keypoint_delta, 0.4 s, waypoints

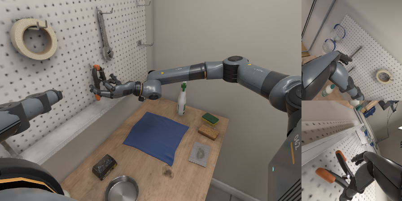R -211 347 612, -82 -32 48, -52 4 -86, 96, tips 16 -13 122, 29 106 123, 6 107 124, -13 40 66. L -172 113 133, -26 25 93, 94 -13 30, 96, tips 17 13 122, 29 -106 124, 6 -107 125, -18 -107 121. Camera 1655, -1 59 81, 100 2 0

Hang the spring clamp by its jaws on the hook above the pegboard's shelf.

R599500453492535505492534505t500500500i500500500m500500500r500501499 L501500500500499500500499500
